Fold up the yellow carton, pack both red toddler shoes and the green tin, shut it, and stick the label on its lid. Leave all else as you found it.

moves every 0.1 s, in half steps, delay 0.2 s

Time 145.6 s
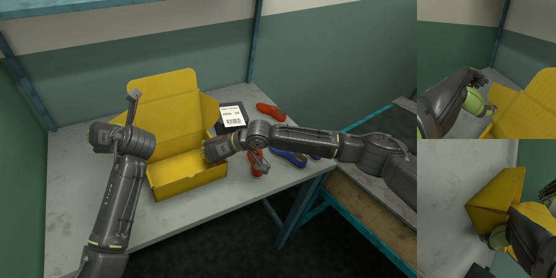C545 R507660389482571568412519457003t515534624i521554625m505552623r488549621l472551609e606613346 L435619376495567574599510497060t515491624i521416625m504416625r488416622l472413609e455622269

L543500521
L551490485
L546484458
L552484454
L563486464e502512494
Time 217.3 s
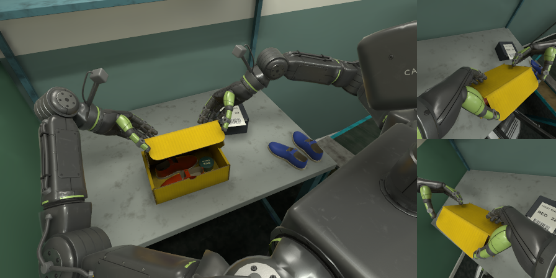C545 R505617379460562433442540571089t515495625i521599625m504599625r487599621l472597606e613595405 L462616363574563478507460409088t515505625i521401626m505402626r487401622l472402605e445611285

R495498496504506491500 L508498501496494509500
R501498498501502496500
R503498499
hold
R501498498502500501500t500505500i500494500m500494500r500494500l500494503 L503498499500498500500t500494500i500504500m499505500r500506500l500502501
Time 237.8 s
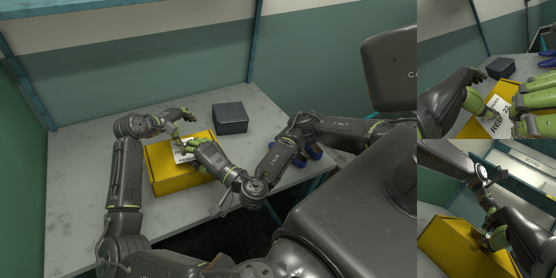C545 R488639367443559557458419542019t515528624i521562625m504562625r488562622l472565609e576627387 L484637392542588519472533410089t516505625i521401625m504401626r488400622l472403606e459631292

R510496480500500500500e504522484
R511492476e502522484 Lt489503498
R513492473t500502500e500522483
R513490466t501502500e500528477 Lt486499499
R512492470t502502500e502532473 Lt486498499
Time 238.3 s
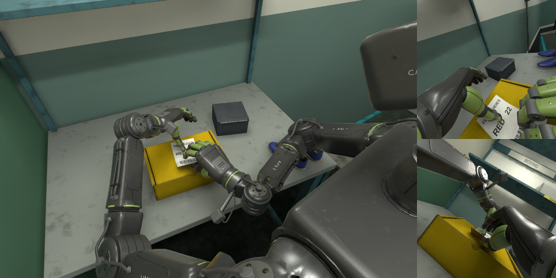C545 R489639364443559558458419541018t512529625i521562625m504562625r488562622l472565609e577632383 L485637392542589519472533410094t518510624i521401625m504401626r488400622l472403606e459631292

R506494483t502501500e503522482 Lt486498499
R501498496 Lt485497499
Lt485497499
Lt485496499
hold
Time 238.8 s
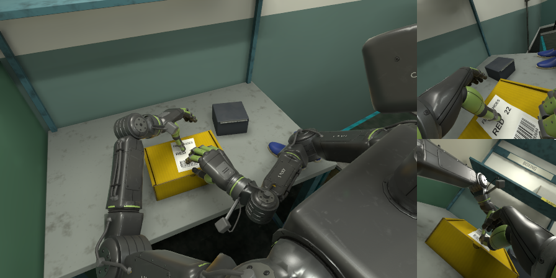C545 R491637358443559557458419542017t514531625i521562625m504562625r488562622l472565609e577638379 L485637392542589519472533410093t517509624i521401625m504401626r488400622l472403606e459631292

Lt485495499
hold
R499502502 Lt484494499l500498499
hold
Lt484494499
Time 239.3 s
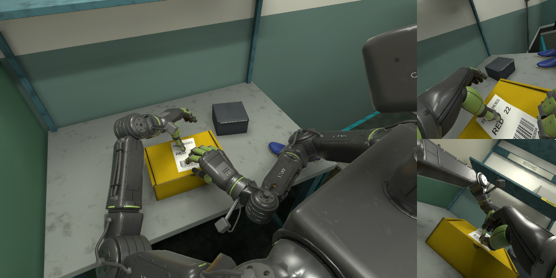C545 R491637358443559557458419542017t514531625i521562625m504562625r488562622l472565609e577638379 L485637392542589519472533410092t516508624i521401625m504401626r488400622l472402606e459631292

Lt484493499
hold
Re491486507 Lt484492499
Re477464521
Re467448526
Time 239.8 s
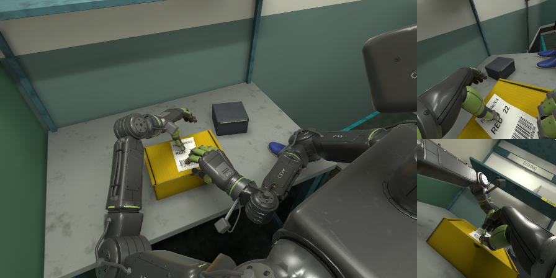C545 R491638358443559557458419542017t514531625i521562625m504562625r488562622l472565609e577638379 L485637392542589519472533410088t512504624i521401625m504401626r488400622l473402606e459631292

R499500502e463442524 Lt489496499
Re462438520 Lt489497499
Re462438515 Lt490497499
Re466444510 Lt490498499
Lt491498500
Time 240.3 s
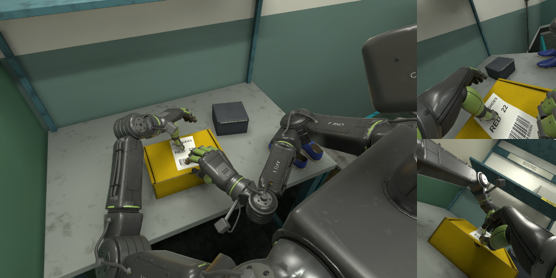C545 R491638358443558557459419541017t514531625i521562625m504562625r488562622l472565609e569625385 L485637392542589519472533410088t512504624i521401625m504401626r488400622l473402606e459631292

R502500501
Lt491499500
Lt491499499
Lt492500499
L500514500t492500498
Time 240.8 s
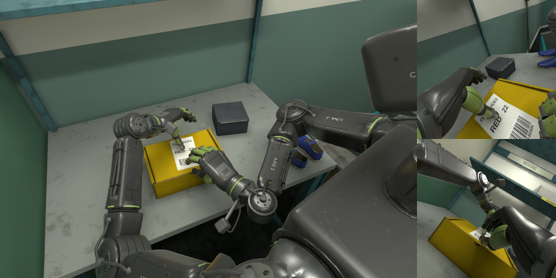C545 R491638358443559557459419542017t514531625i521562625m504562625r488562622l472565609e565618386 L484637392542589519472533410088t513504625i521401625m504401626r488400622l473402606e459631292

L500492500t492500498
L494472500t493501498
L472466496t499502500
L451478488503498499500t507502501
L437488484t508501501
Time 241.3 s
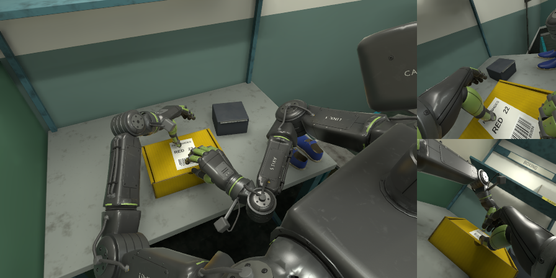C545 R491638359443559557458419542017t514531625i521562625m504562625r488562622l472565609e565618386 L483634392542588520471534410088t506504623i521401625m504401626r488400622l473402606e458630293

L429494483502496501500
L429498485t503500500
L439500487500498500500
R502498501 L467498491500498500500
L493498497
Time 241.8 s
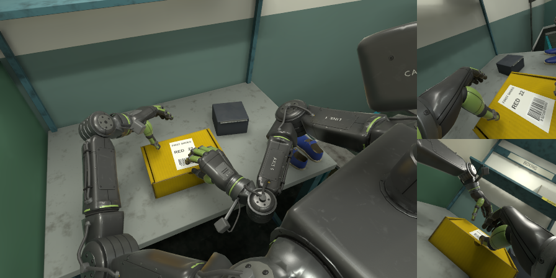C545 R491638359443559557458419542017t514531625i521562625m504562625r488562622l472565609e565618386 L464632388542588522474535410090t514506624i521401625m504401626r488400622l473402606e455626290

hold
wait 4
L504496501
hold
hold
hold
